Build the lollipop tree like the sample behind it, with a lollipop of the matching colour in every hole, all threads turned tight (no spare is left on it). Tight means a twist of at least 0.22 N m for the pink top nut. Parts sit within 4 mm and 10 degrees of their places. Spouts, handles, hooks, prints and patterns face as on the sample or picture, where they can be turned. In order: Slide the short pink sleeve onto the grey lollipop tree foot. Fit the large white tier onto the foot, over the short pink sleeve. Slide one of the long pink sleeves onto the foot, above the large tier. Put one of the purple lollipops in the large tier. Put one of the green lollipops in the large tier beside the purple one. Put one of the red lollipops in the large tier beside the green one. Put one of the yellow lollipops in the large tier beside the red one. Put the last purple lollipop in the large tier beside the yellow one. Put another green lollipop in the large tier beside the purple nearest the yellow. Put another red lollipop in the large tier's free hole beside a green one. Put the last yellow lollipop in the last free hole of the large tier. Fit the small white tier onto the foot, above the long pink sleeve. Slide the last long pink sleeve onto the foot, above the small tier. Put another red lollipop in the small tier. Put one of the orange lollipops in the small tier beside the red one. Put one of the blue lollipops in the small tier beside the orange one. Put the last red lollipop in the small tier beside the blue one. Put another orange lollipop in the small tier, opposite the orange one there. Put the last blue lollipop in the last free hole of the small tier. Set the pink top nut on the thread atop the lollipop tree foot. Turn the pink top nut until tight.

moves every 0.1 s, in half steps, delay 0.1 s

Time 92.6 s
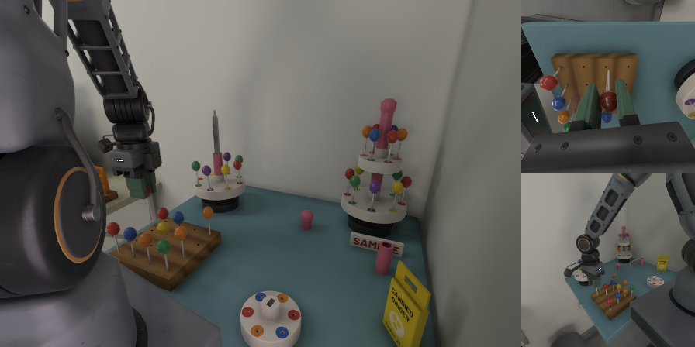C521 R433564387500600500526500596022e445456327

R504470583
R522476600
R542480605
R554484605
R560486603
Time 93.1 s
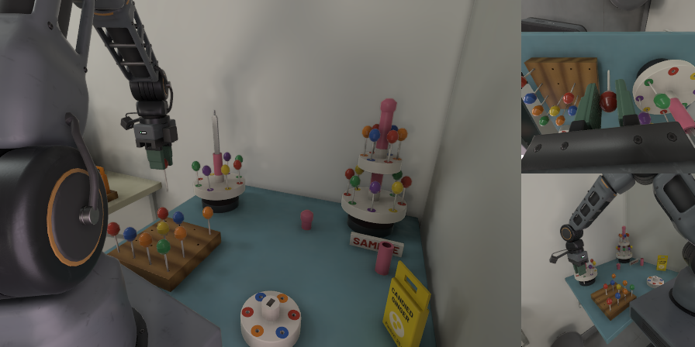C521 R439557412500600499526501596022e446462338

R558488601
R550496588
R541502570
R526512544
R513518522
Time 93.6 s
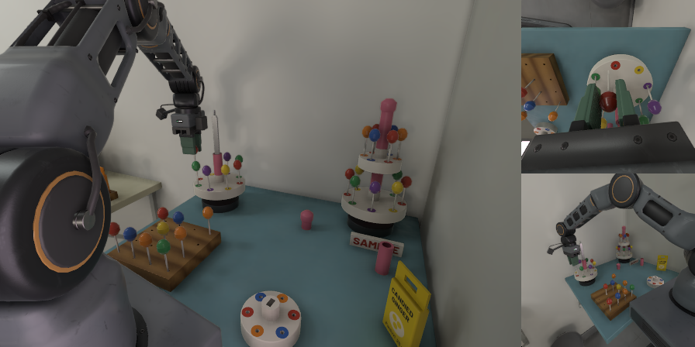C521 R452555435500600499526501596022e451477354

R505512507
R502504502
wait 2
R498500500
R498504500
R498508500500500502500
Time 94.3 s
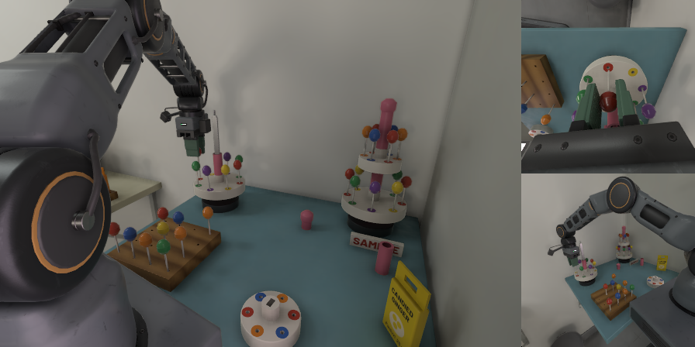C521 R453558437500600499526501596022e452480356

R498512500
R500512500
R500510500
R500510500
R500512498
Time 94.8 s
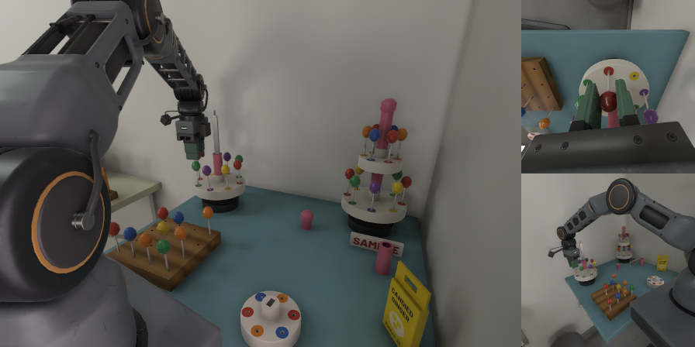C521 R453560437499600499526501596022e452481357

R500512498
R500512500
R500510500
R500510502
R500508502498500498500
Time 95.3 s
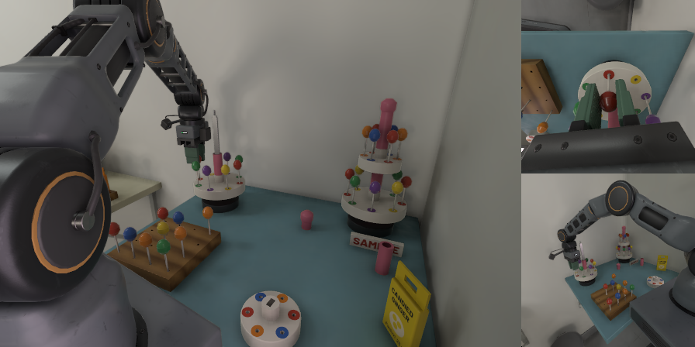C521 R453563436499600499526501596022e452482358

R500506502494500497500
R497502504494500497510
R500500502496500497509
R500500500
R500500500
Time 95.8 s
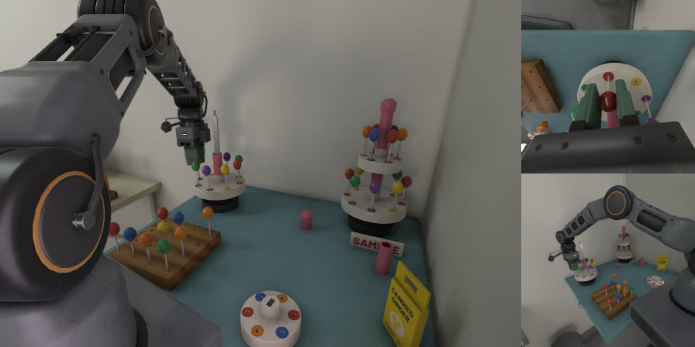C521 R452565437501600496526504596022e451485360

hold
hold
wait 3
R500482500
R500462498
R501444490499500494500
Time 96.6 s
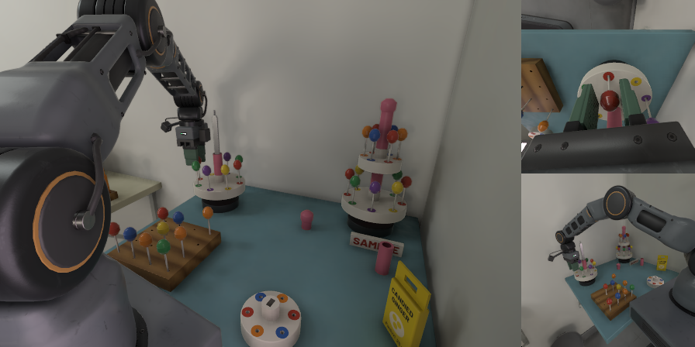C521 R452564437502600496526504596031e451485359

R503442480496502485500
R504460458492504471500
R507484434488506456500
R507500406486506454500
R504508385488506458500
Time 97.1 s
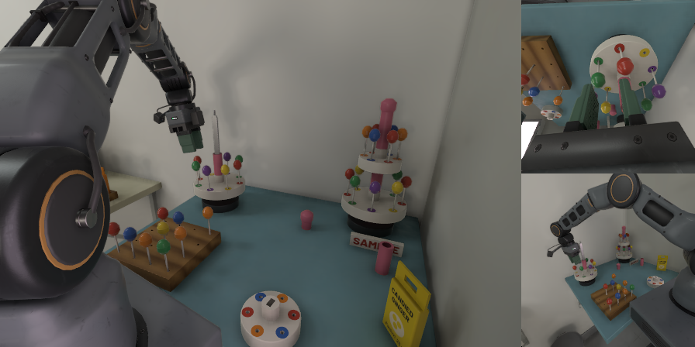C521 R453553428522597490530503595031e447476353

R502512373492504473500
R500512371
R498514368499502494500
R498518370497504492500
R496526372495508489500
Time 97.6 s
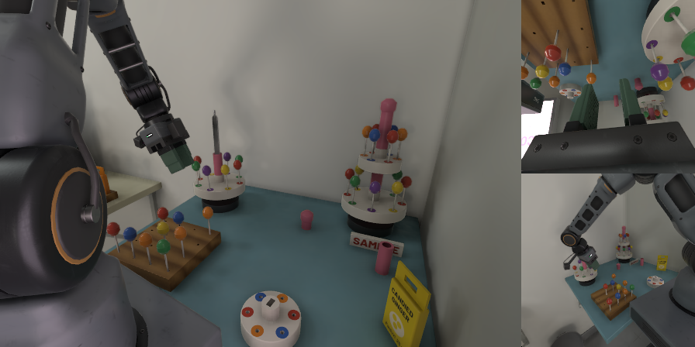C521 R454555395542589484533501594031e444460335

R495532376494510485500
R497540393494510485500
R498544415494508487500
R499542449495506493500
R499536480
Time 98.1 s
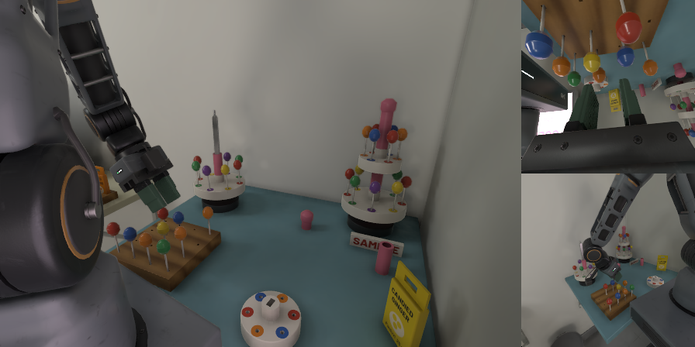C521 R454564366552583478540500592031e442456326

R499522496
R500508498500500500500
hold
hold
hold
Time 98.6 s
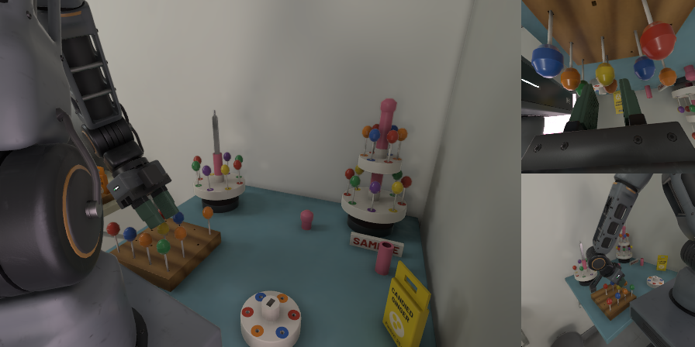C521 R453569363552582476541501591031e440457329

hold
R500512502
R500526502
R500530502
R500526500
R500516498
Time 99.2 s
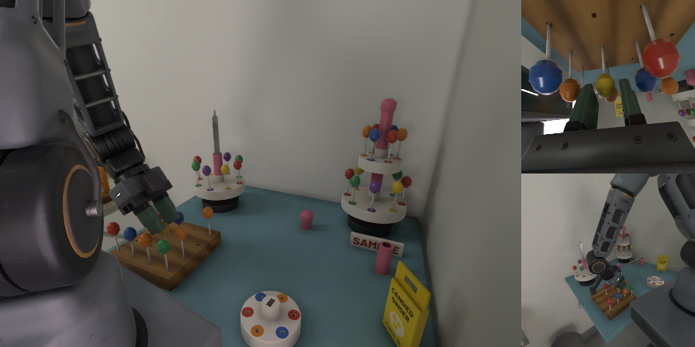C521 R453573363552582476541501591031e439460333

hold
R500500500
R500500500500500500485
hold
hold
hold
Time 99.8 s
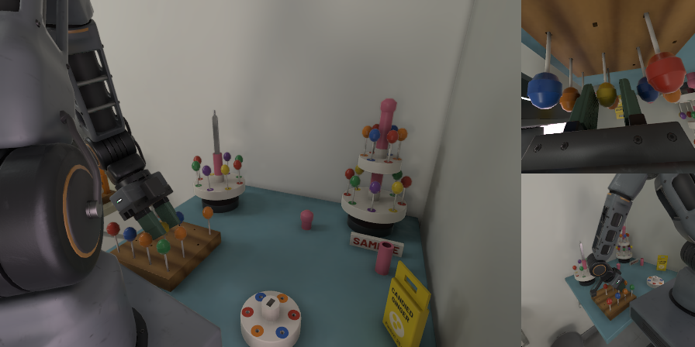C521 R453575363552582476541501591031e439461334

hold
hold
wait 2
R500482500
R500460502
R497434506
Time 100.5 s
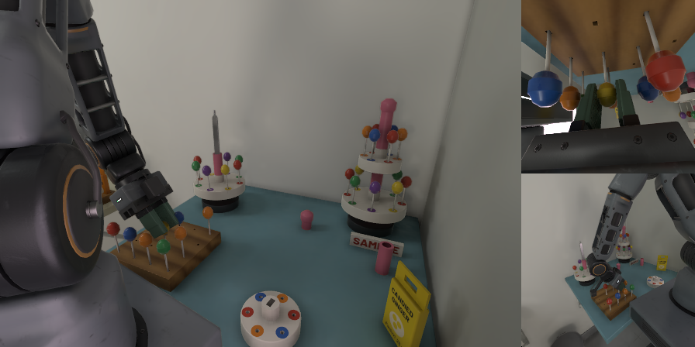C521 R453574363552582476541501591022e439460333

R496416514
R491406537
R487406563
R482420588
R479436606500494498500
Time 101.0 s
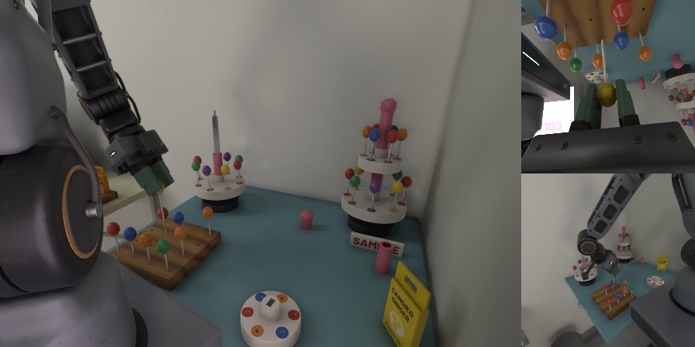C521 R451552371552582476541501591022e443454323

R482452617500478498500
R485464623500462500500
R496472627500452500500
R508478628500450500500
R527482625502456500500
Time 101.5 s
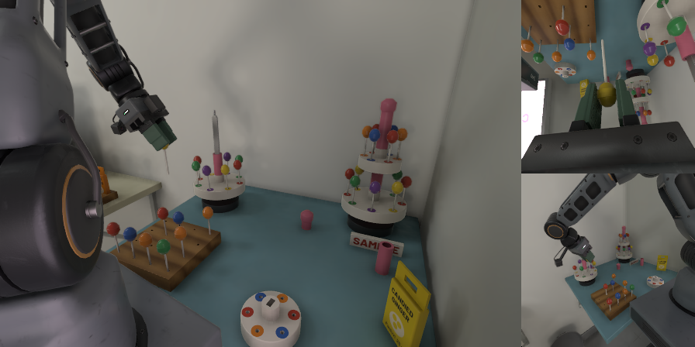C521 R447539402556582489518501598022e439460334

R541484623502464500500
R552488618502472500500
R557498613502476498500
R551524596500482498500
R542550575500486500500
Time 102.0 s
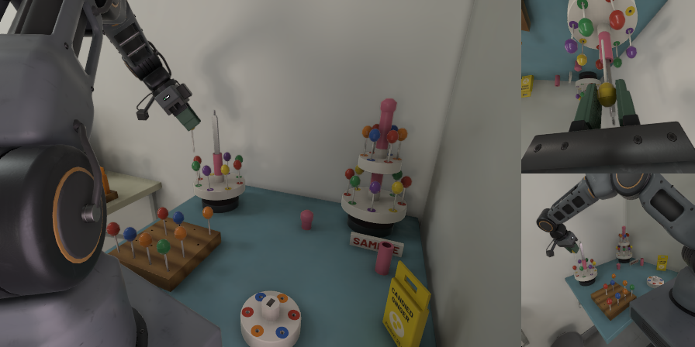C521 R457535434556582507487501599022e442473349

R529576551502490500500
R518588531502494498500
R508576515
R503552506500498500500
R500526500
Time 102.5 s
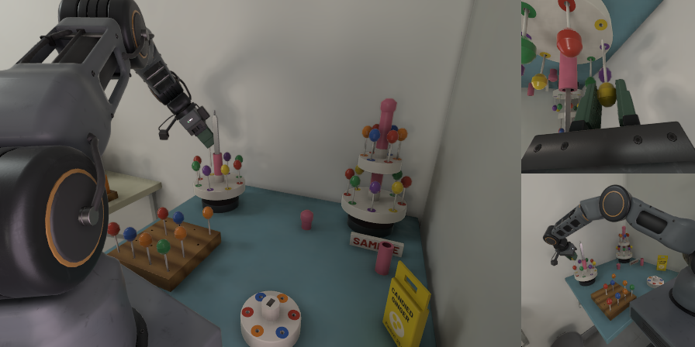C521 R464553446556582511480501598022e444487360

hold
R500502500
hold
hold
R500504500498500502500
R500510498
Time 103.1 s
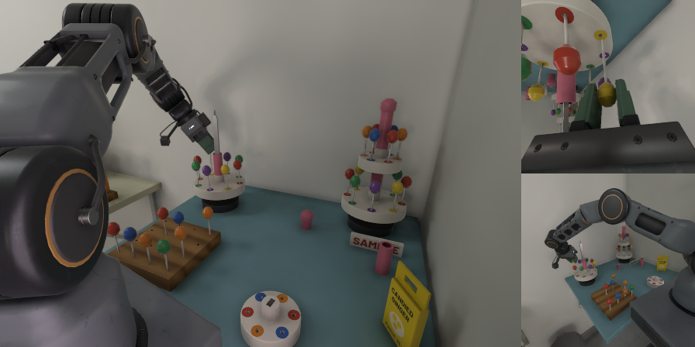C521 R464557446556582511479501598022e444488361

R502512498
R502510500
R500510500
R500510500
R500510500
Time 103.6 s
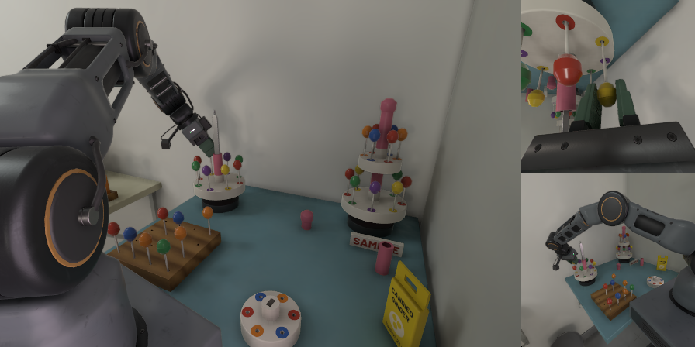C521 R464560446555583511479501598022e444489362

R500512500
R500512500
R500510500
R500510500498500502500
R502508500497500504500
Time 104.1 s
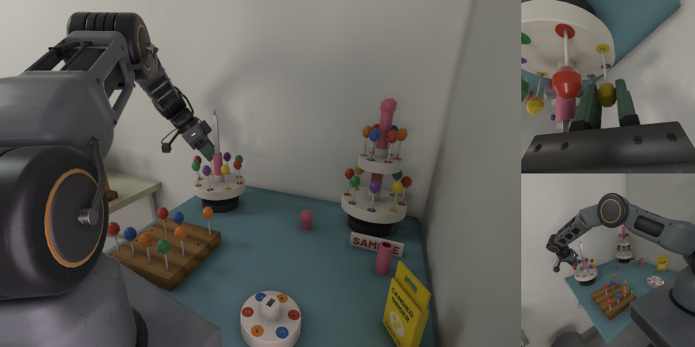C521 R464563446555583510479502598022e444490362

R504506503497500506500
R506502503497500506510
R504500503497500504509
hold
R500500500
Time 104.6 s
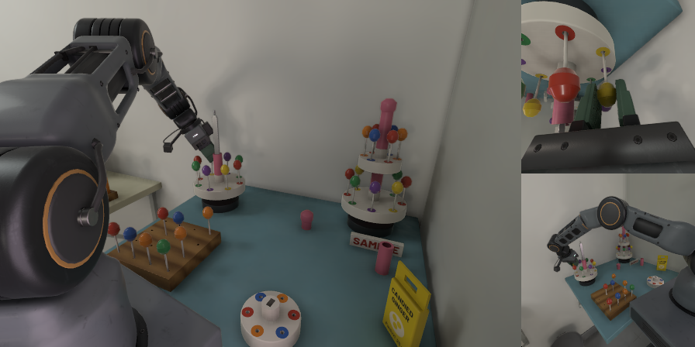C521 R465564447552585508479503598022e445492363

hold
hold
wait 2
R500482500
R498460498
R493438491500500502500
